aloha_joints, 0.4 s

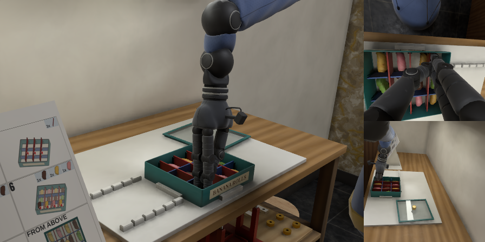R joints 94 31 -110 121 -63 4 89, 553 -29 61, -17 17 -97, 3 99 17, 0, tips 0 20 174, 15 26 191, -15 26 191. Torso joints 663. Base. Camera -30 718 533, 63 -69 -34, -72 -69 5
[1.639, 0.540, -1.917, 2.116, -1.107, 0.062, 1.560, 0.00, 0.000, 0.020, 0.174, 0.015, 0.026, 0.191, -0.015, 0.026, 0.191, 0.663, 0.000, 0.000, 0.000]

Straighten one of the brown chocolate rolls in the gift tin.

[1.640, 0.536, -1.915, 2.116, -1.109, 0.063, 1.566, 0.00, 0.000, 0.048, 0.156, 0.015, 0.013, 0.189, -0.015, 0.006, 0.188, 0.663, 0.000, 0.000, 0.000]
